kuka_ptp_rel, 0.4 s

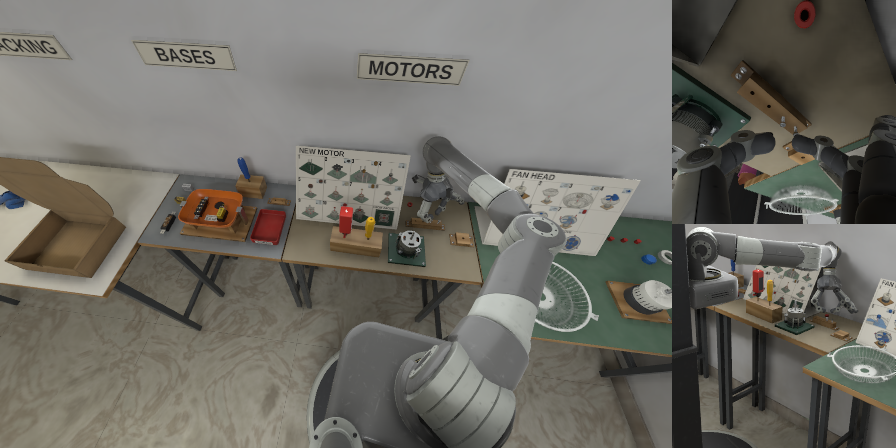R joints 32 96 82 68 125 -123 -63, 687 -45 70, -20 -25 -95, 78 -62 0, 19, tips 0 -23 158, 30 119 162, 0 20 160, -30 124 157. Torso joints 853. Base. Camera 9 175 910, 54 14 -83, 26 -97 0

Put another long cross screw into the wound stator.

PTP_REL {A1 -0.43, A2 0.21, A3 0.07, A4 -0.78, A5 -0.29, A6 -0.13, A7 -1.26}
GRIP(19.2)
